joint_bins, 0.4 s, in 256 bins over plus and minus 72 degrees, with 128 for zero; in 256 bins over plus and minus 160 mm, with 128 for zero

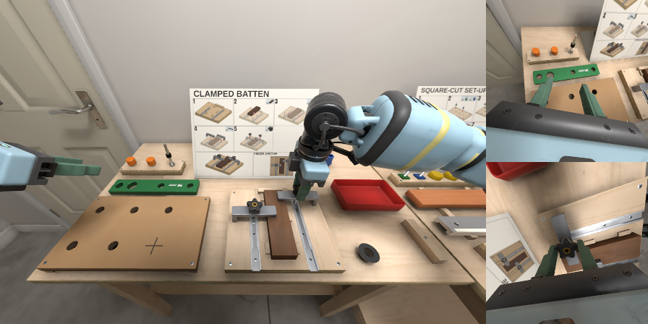R joints 123 36 -85 104 -87 96 163, 502 -152 85, 1 0 -100, -100 8 -1, 39. L joints 125 89 -75 131 -95 62 24, 477 346 188, 66 -26 -70, -37 -93 0, 52. Torso joints 361. Base. Head 0 40. Camera 215 0 421, 77 0 -64, 0 -100 0

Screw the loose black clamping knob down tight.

128 128 128 128 128 128 126 113 128 128 128 128 128 128 128 121 128 128 128 128 128 128
